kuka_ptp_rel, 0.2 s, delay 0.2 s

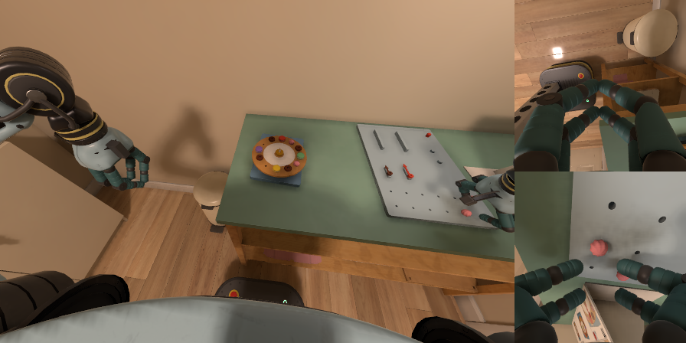R joints 109 99 -110 110 64 -90 -2, 383 -559 34, 9 -38 -92, 97 24 0, 31, tips 19 -24 109, 19 24 109, -19 23 109, -19 -24 109. L joints 112 89 -91 134 -75 104 36, 323 315 127, 0 -1 -100, 98 -17 0, 0, tips 18 5 130, 19 -8 130, -19 -8 130, -19 6 130. Torso joints 563. Base. Camera 126 7 455, 60 6 -80, 11 -99 0

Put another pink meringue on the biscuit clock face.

R: PTP_REL {A1 -0.44, A2 0.16, A3 -0.28, A4 0.05, A5 -0.28, A6 0.84, A7 0.28}
R: GRIP(26.9)
R: SET_thumb({thumb_x 0.0, thumb_y -1.5, thumb_z 1.1})
R: SET_index({index_x 0.0, index_y 1.1, index_z 0.3})
R: SET_middle({middle_x 0.0, middle_y 1.7, middle_z 1.3})
R: SET_ring({ring_x 0.0, ring_y -1.1, ring_z 0.7})
